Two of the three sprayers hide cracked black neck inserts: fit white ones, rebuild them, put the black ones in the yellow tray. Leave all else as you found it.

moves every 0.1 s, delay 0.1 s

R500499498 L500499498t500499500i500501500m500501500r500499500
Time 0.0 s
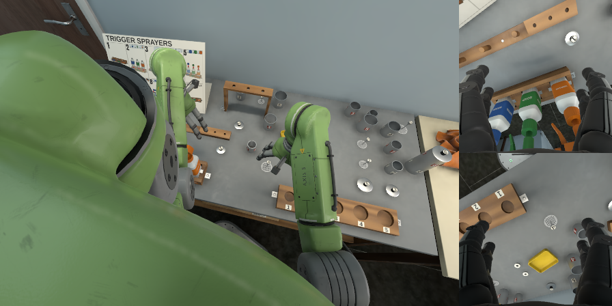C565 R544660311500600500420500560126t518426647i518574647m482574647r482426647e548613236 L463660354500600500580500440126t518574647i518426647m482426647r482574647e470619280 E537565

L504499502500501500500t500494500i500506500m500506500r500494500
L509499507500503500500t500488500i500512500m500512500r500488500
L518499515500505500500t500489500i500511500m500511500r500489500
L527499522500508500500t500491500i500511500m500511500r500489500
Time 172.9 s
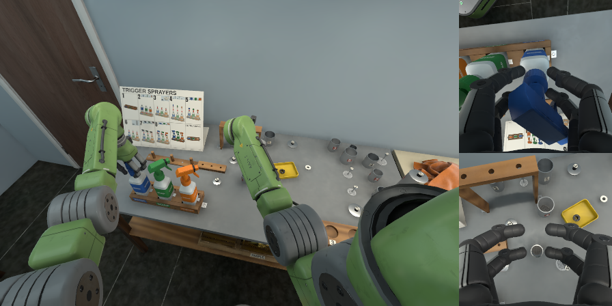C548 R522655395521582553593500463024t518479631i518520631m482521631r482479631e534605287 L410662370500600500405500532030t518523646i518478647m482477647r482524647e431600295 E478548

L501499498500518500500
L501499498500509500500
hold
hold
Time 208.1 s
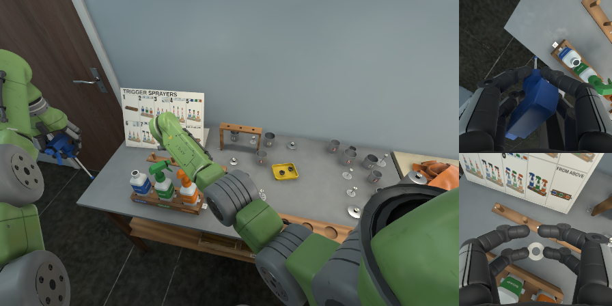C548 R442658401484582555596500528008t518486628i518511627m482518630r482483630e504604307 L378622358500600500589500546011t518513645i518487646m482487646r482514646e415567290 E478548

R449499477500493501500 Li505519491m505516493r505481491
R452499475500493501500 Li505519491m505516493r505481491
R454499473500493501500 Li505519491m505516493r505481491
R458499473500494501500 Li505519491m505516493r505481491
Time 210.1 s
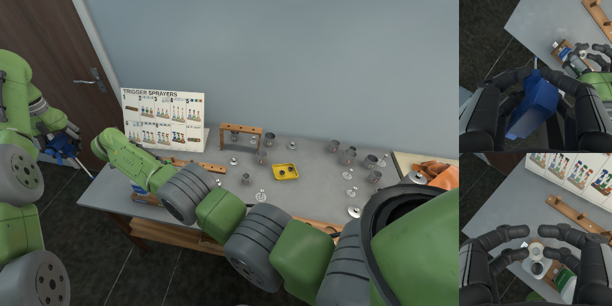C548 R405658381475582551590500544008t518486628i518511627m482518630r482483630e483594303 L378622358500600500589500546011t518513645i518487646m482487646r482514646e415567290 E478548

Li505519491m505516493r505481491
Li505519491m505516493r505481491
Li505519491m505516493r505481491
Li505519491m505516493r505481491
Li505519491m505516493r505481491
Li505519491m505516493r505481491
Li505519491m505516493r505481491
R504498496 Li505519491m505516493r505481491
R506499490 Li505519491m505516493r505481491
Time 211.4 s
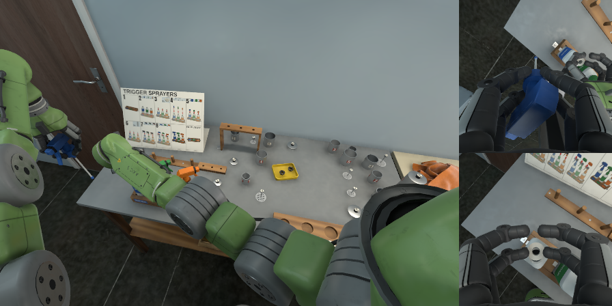C548 R408659376474582551590500544008t518486628i518511627m482518630r482483630e487600299 L378622358500600500589500546011t518513645i518487646m482487646r482514646e415567290 E478548

R503508497 Li505519491m505516493r505481491
R502508499 Li505519491m505516493r505481491
R502506499 Li505519491m505516493r505481491
R502505499 Li505519491m505516493r505481491
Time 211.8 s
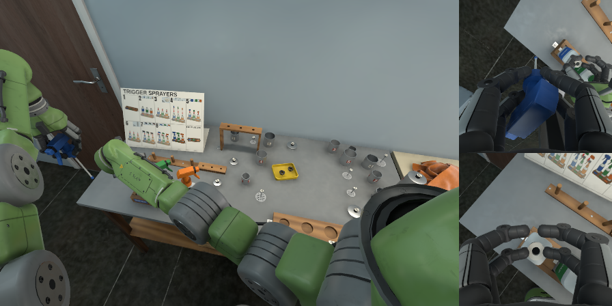C548 R409662374475582551590500544008t518486628i518511627m482518630r482483630e488603297 L378622358500600500589500546011t518513645i518487646m482487646r482514646e415567290 E478548

R502505499 Li505519491m505516493r505481491
Li505519491m505516493r505481491
Li505519491m505516493r505481491
Li505519491m505516493r505481491
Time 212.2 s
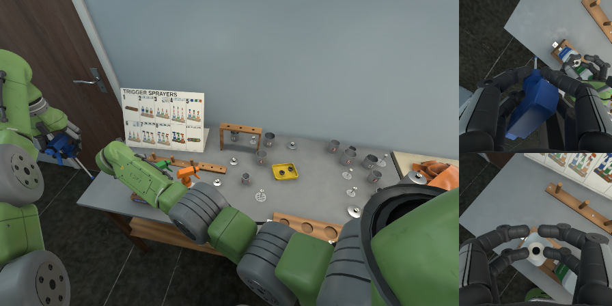C548 R408664374475582551590500544008t518486628i518511627m482518630r482483630e488603297 L378622358500600500589500546011t518513645i518487646m482487646r482514646e415567290 E478548

Li505519491m505516493r505481491
Li505519491m505516493r505481491
Li505519491m505516493r505481491
R502499500t500498501i500503501m500495497r500505498 Li505519491m505516493r505481491
Rt500495502i500507503m500500499r500499500 Li505519491m505516493r505481491
R502498501t500494503i500510504m500503501r500496501 Li505519491m505516493r505481491
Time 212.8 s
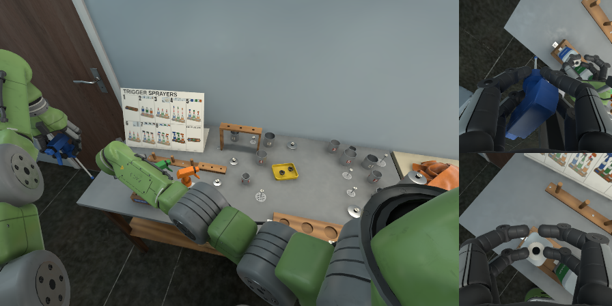C548 R408664374475582551590500544011t518485628i518512627m482518630r482483630e488603297 L378622358500600500589500546011t518513645i518487646m482487646r482514646e415567290 E478548

Rt500495502r500496501 Li505519491m505516493r505481491
R501496500m500503501 Li505519491m505516493r505481491
R501495498i500502500 Li505519491m505516493r505481491
R502494498 Li505519491m505516493r505481491
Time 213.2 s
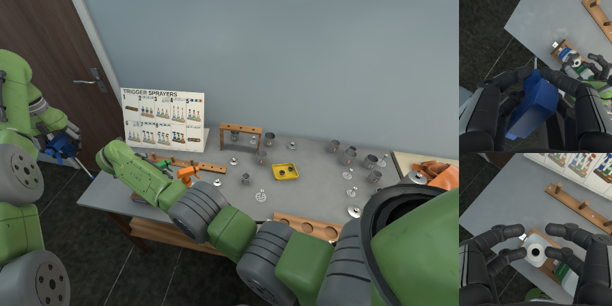C548 R409663374475582551590500544025t518479631i518520631m482520631r482480631e488603297 L378622358500600500589500546011t518513645i518487646m482487646r482514646e415567290 E478548

R502495498 Li505519491m505516493r505481491
R502496499 Li505519491m505516493r505481491
Li505519491m505516493r505481491
Li505519491m505516493r505481491
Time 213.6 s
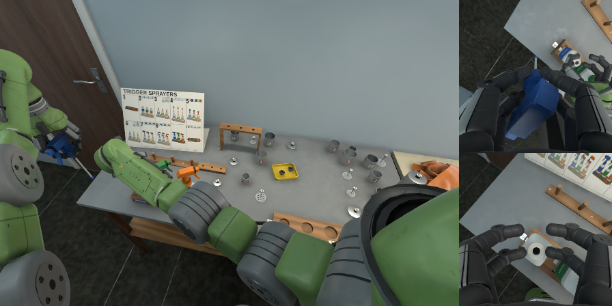C548 R408662374475582551590500544026t518479631i518521631m482521631r482479631e488602297 L378622358500600500589500546011t518513645i518487646m482487646r482514646e415567290 E478548

Li505519491m505516493r505481491
Li505519491m505516493r505481491
Li505519491m505516493r505481491
Li505519491m505516493r505481491
R501499499 Li505519491m505516493r505481491
Li505519491m505516493r505481491
Li505519491m505516493r505481491
Li505519491m505516493r505481491
Rt500502500m500499500r500501500 Li505519491m505516493r505481491
Rt500506500i500495500m500495500r500505500 Li505519491m505516493r505481491
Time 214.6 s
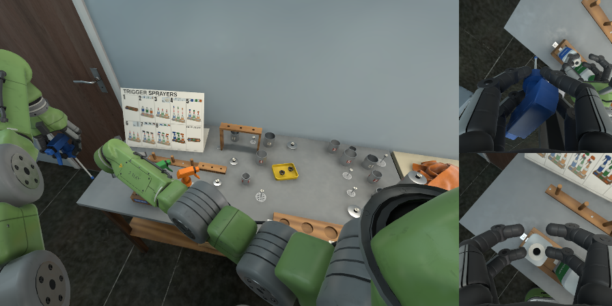C548 R408662374475582551590500544026t518479631i518521631m482521631r482479631e488602297 L378622358500600500589500546011t518513645i518487646m482487646r482514646e415567290 E478548

Li505519491m505516493r505481491
Rt500504500i500495500m500495500r500505500 Li505519491m505516493r505481491
Rt500499500i500499500m500499500r500501500 Li505519491m505516493r505481491
Rt500500499i500497498m500496498r500504498 Li505519491m505516493r505481491
Rt500501500i500498500m500498500r500502500 Li505519491m505516493r505481491
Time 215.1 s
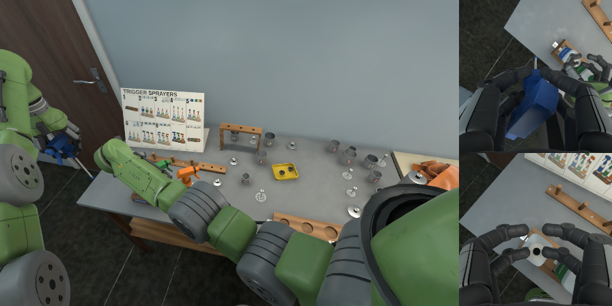C548 R408662374475582551590500544016t518484631i518516630m482516631r482484631e488602297 L378622358500600500589500546011t518513645i518487646m482487646r482514646e415567290 E478548

Rt500501499i500498499m500497499r500502499 Li505519491m505516493r505481491
Rt500503499i500495498m500495498r500505498 Li505519491m505516493r505481491
Rt500501500i500499500m500499500r500501500 Li505519491m505516493r505481491
Rt500503499i500496499m500496498r500504498 Li505519491m505516493r505481491
R502500499t500500501i500502502m500503502r500497502 Li505519491m505516493r505481491
R502502499 Li505519491m505516493r505481491
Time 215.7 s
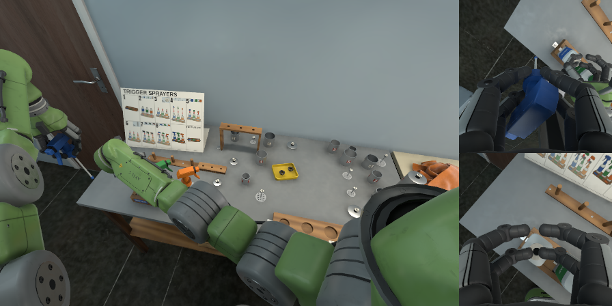C548 R408662374475582551590500544010t518486630i518512629m482511629r482489629e488602297 L378622358500600500589500546011t518513645i518487646m482487646r482514646e415567290 E478548

R502503499 Li505519491m505516493r505481491
R502502499 Li505519491m505516493r505481491
R502502499 Li505519491m505516493r505481491
R502503499m500501500 Li505519491m505516493r505481491
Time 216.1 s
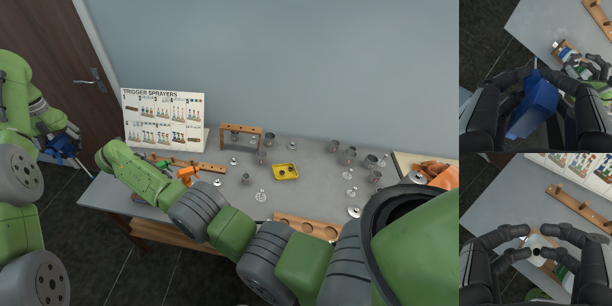C548 R408663374475582551590500544011t518486630i518514631m482513631r482486631e488602297 L378622358500600500589500546011t518513645i518487646m482487646r482514646e415567290 E478548

R502504499 Li505519491m505516493r505481491
R502504499 Li505519491m505516493r505481491
Li505519491m505516493r505481491
R503503499 Li505519491m505516493r505481491
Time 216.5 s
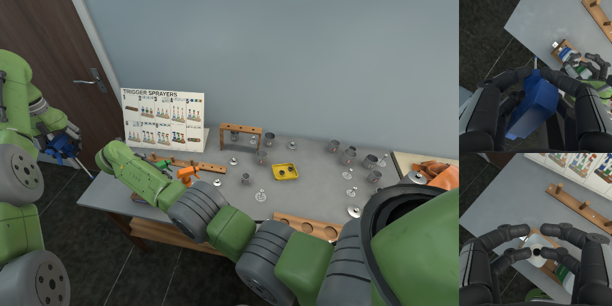C548 R408663374475582551590500544011t518486631i518514631m482514630r482487630e487603298 L378622358500600500589500546011t518513645i518487646m482487646r482514646e415567290 E478548

Li505519491m505516493r505481491
Rm500501501 Li505519491m505516493r505481491
Rt500499500r500498501 Li505519491m505516493r505481491
R502500499t500494500i500506500m500508501r500492501 Li505519491m505516493r505481491
R503496499t500493500i500507500m500510501r500490501 Li505519491m505516493r505481491
R504491502t500495500m500510501r500490501 Li505519491m505516493r505481491
R507487507501501500500m500505501r500496500 Li505519491m505516493r505481491
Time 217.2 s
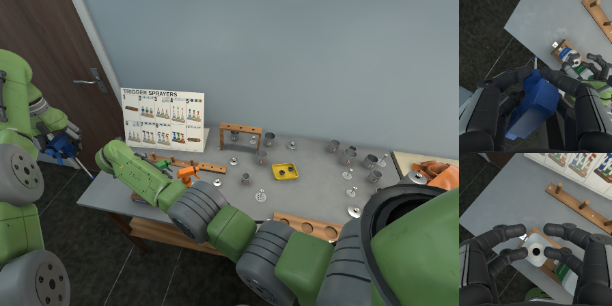C548 R408663374475582551590500544022t518480631i518519631m482521631r482479631e487602298 L378622358500600500589500546011t518513645i518487646m482487646r482514646e415567290 E478548

R513484513501502500500m500499500r500501500 Li505519491m505516493r505481491
R518481519500503500500 Li505519491m506516493r505481491
R526478524500505500500 L507499499500501500500i505519491m506516493r505481491
R535476527500506500500r500501500 L513499503500502500500i505519491m506516493r505481491e504507504
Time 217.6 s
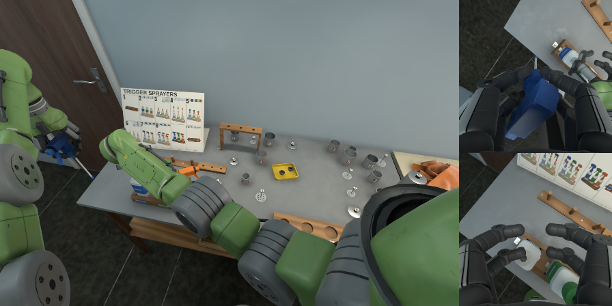C548 R413656381476582552591500541025t518479631i518521631m482522631r482478631e489601300 L378622358500600500589500546011t518513645i518487646m482487646r482514646e415567290 E478548

R544480526500508500500m500499500 L524497506500504500500i505519491m506516493r505481491e509513507
R549483524500509500500 L534495509500507500500i505519491m506516493r505481491e515515508
R553489519500509500500 L544494510500509500500i505519491m506516493r505481491e520515509
R555493515500509500500 L551493511500511500500i505519491m506516493r505481491
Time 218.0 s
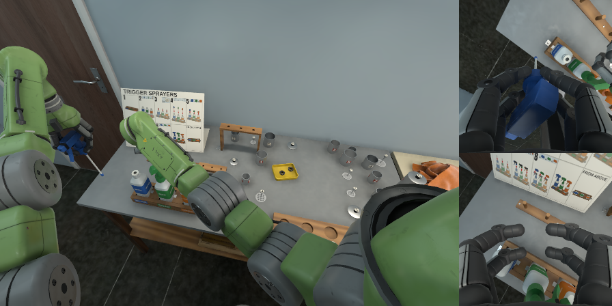C548 R431649392482582554595500531025t518479631i518521631m482521631r482479631e497601303 L388621362500600500592500539011t518513645i518487646m482487646r482514646e419571292 E478548

R556499510500510500500 L550496511500512500500i505519491m506516493r505481491
R556502507500510499500 L545500511500512500500i505519491m506516493r505481491
R556505505500510499500 L534505509500509500500i505519491m506516493r505481491
R556506503500511499500 L523508507500506499500i505519491m506516493r505481491
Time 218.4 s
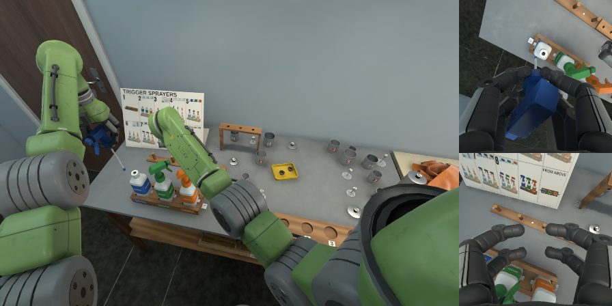C548 R451648396488582556598501519025t518479631i518521631m482521631r482479631e507606301 L404620366500600500597501525011t518513645i518487646m482487646r482514646e428574294 E478548

R556508501500511499500e513508497 L512508504500503499500i505519491m506516493r505481491e504508506
R555509499500511500500 L504508500i505519491m506516493r505481491e501509504
R555510498501511500500 L501506498i505519491m506516493r505481491e500507501
R556510497500512500500 L501503498501500500500i505519491m506516493r505481491e500502501
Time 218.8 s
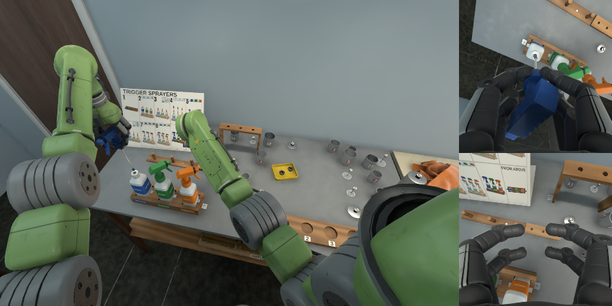C548 R474652397497582557600500504025t518479631i518521631m482521631r482479631e518611297 L411624369500600499598500520011t518513645i518487646m482487646r482514646e431576296 E478548

R556508497500513499500 Li505519491m506516493r505481491
R556508497500513499500 Li505519491m506516493r505481491
R556509497500513499500 Li505519491m506516493r505481491
R555506497500514499500 Li505519491m506516493r505481491
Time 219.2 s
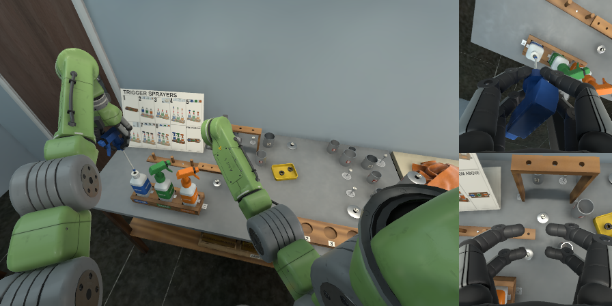C548 R497656397507582557599501487025t518479631i518521631m482521631r482479631e527616292 L411625369500600500598500520011t518513645i518487646m482487646r482514646e431578296 E478548

R551504497500514499500 Li505519491m506516493r505481491
R545502498500513500500 Li505519491m506516493r505481491
R535500499500510500500 Li505519491m506516493r505481491
R525499499500507499500 Li505519491m506516493r505481491
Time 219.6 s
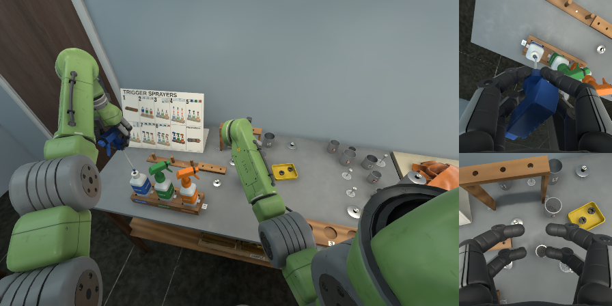C548 R521658396518582554594501467025t518479631i518521631m482521631r482479631e533618289 L411625369500600500598500520011t518513645i518487646m482487646r482514646e431578296 E478548

R514499499500504499500 Li505519491m506516493r505481491
Li505519491m506516493r505481491
Li505519491m506516493r505481491
Li505519491m506516493r505481491
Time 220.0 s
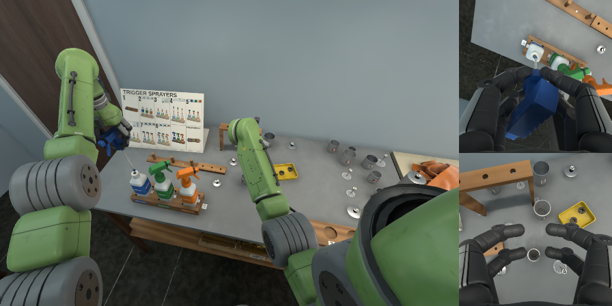C548 R526658396522582553593500462025t518479631i518521631m482521631r482479631e534618289 L411625369500600500598500520011t518513645i518487646m482487646r482514646e431578296 E478548

Li505519491m506516493r505481491
Li505519491m506516493r505481491
Li505519491m506516493r505481491
R498499498 L499500497i505519491m506516493r505481491
Li505519491m506516493r505481491
L499499497i505519491m506516493r505481491
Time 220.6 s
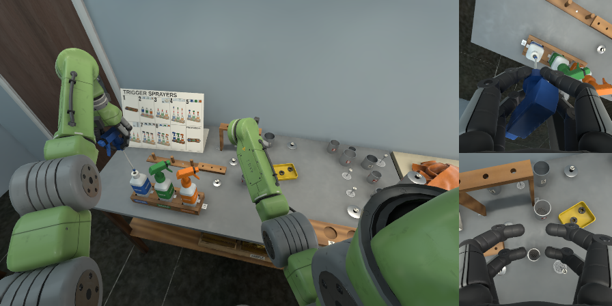C548 R525658396522582553593500462025t518479631i518521631m482521631r482479631e534618289 L410625369500600500598500520011t518513645i518487646m482487646r482514646e431578296 E478548

Li505519491m506516493r505481491
Li505519491m506516493r505481491
Li505519491m506516493r505481491
Li505519491m506516493r505481491
L500501498i505519491m506516493r505481491
L500504498i505519491m506516493r506481491
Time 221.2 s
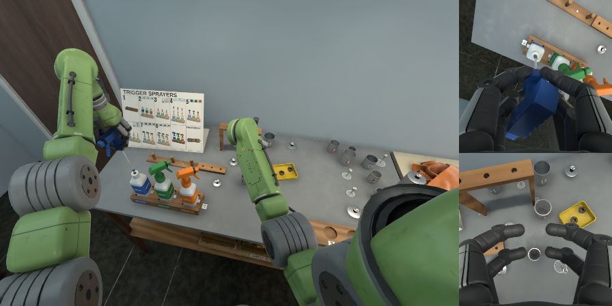C548 R525658396522582553593500462025t518479631i518521631m482521631r482479631e534618289 L410625369500600500598500520011t518513645i518487646m482487646r482514646e431578296 E478548

L499507497i505519491m506516493r506481491
L500509497i505519491m506516493r506481491
L500511498i505519491m506516493r506481491
L501515498500499500500i506519491m506516493r506481491
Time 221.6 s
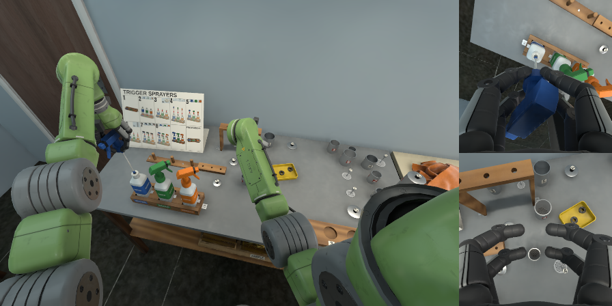C548 R525658396522582553593500462025t518479631i518521631m482521631r482479631e534618289 L410628369500600500598500520011t518513645i518487646m482487646r482514646e431580295 E478548

L500519498500496500500i506519491m506516493r506481491
L500523498500492500500i506519491m506516493r506481491
L501531498500487500500i506519491m506516493r506481491
L501539498500484500500i506519491m506516493r506481491
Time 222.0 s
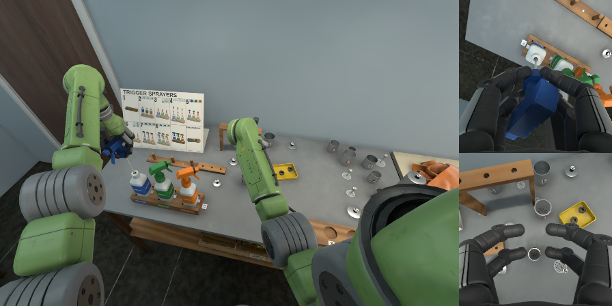C548 R525658396522582553593500462025t518479631i518521631m482521631r482479631e534618289 L410636369500600500597500525011t518513645i518487646m482487646r482514646e431584295 E478548

L501543498500482500500i506519491m506516493r506481491
Re499499502 L501542498502483501500i506519491m506516493r506481491e501526497
L501535496506488502500i506519491m506516493r506481491
L501526494509494502500i506519491m506516493r506481491
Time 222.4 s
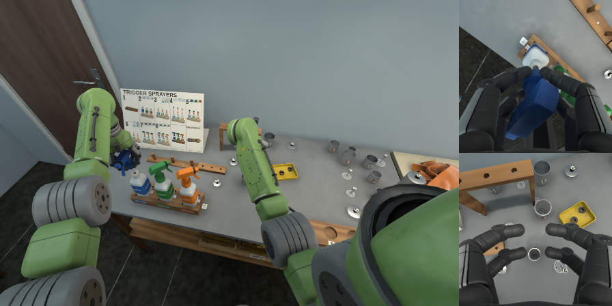C548 R525658396522582553593500462025t518479631i518521631m482521631r482479631e534618289 L410653369500600500588500548011t518513645i518487646m482487646r482514646e432592294 E478548

L501515494509498502500i506519491m506516493r506481491
L501509495506500502500i506519491m506516493r506481491
L501505497i506519491m506516493r506481491
L501504499501500500500i506519491m506516493r506481491
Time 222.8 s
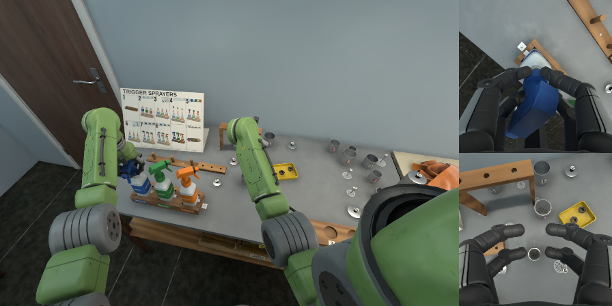C548 R525657396522582553593500462025t518479631i518521631m482521631r482479631e534617290 L410660368497599511585497552011t518513645i518487646m482487646r482514646e434606287 E478548

L501504500i506519491m506516493r506481491
L500502500i506519491m506516493r506481491
L500500500i506519491m506516493r506481491
L499500501499501500500i506519491m506516493r506481491
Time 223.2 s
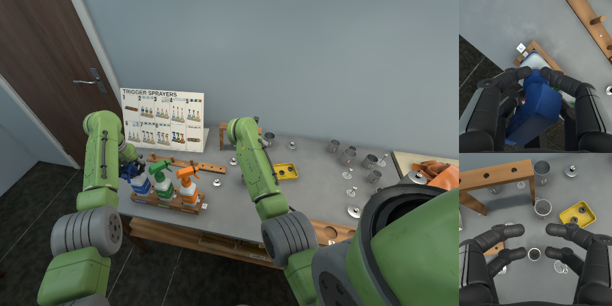C548 R525658396522582553593500462025t518479631i518521631m482521631r482479631e534617289 L410662368497599511585497552011t518513645i518487646m482487646r482514646e434606287 E478548

L499501501496501499500i506519491m506516493r506481491
L499500501495500499500i506519491m506516493r506481491
L500500501494500498500i506519491m506516493r506481491
L501501499495500498500i506519491m506516493r506481491
